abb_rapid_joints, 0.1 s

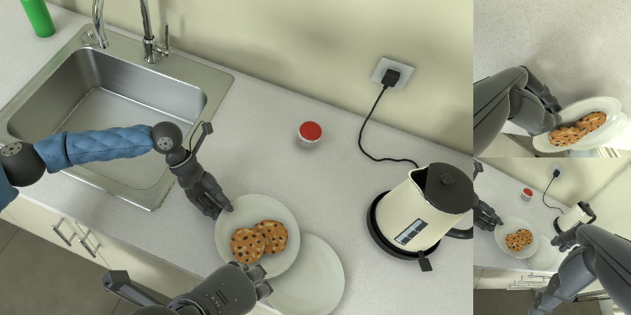R joints 127 28 -80 105 86 -98 76, 491 -82 1193, 0 0 -100, 100 0 0, 96, tips 17 -13 122, 29 106 124, 6 107 125, -18 107 121. L joints 85 32 -74 66 111 -67 123, 668 98 963, 14 -98 -17, 2 -17 99, 0, tips 17 -34 124, 24 -50 124, 6 -50 124, -12 -45 119. Torso joints 302. Camera 403 -159 1794, 38 36 -85, 76 -64 7
T_ROB_R: MoveAbsJ [127.4,28.4,-79.8,105.1,85.5,-98.1,75.9], vmax, fine, tool0;
T_ROB_R: g_MoveTo 96.0;
T_ROB_R: Set_thumb [16.8,-12.7,121.9];
T_ROB_R: Set_index [29.1,105.9,123.5];
T_ROB_R: Set_middle [5.6,107.0,124.6];
T_ROB_R: Set_ring [-18.0,106.8,121.1];
T_ROB_L: MoveAbsJ [84.8,32.0,-73.9,65.5,110.9,-66.7,123.2], vmax, fine, tool0;
T_ROB_L: g_MoveTo 0.0;
T_ROB_L: Set_thumb [16.6,-34.1,123.6];
T_ROB_L: Set_index [23.7,-49.9,124.1];
T_ROB_L: Set_middle [5.6,-50.1,124.5];
T_ROB_L: Set_ring [-12.4,-44.8,119.4];
Set_torso [302.2];

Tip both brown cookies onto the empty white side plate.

T_ROB_L: MoveAbsJ [87.3,31.6,-75.0,65.7,109.3,-68.4,125.9], vmax, fine, tool0;
T_ROB_L: Set_thumb [20.4,-63.7,110.6];
T_ROB_L: Set_index [22.7,-37.4,118.0];
T_ROB_L: Set_middle [5.6,-41.1,120.1];
T_ROB_L: Set_ring [-12.4,-43.3,118.7];
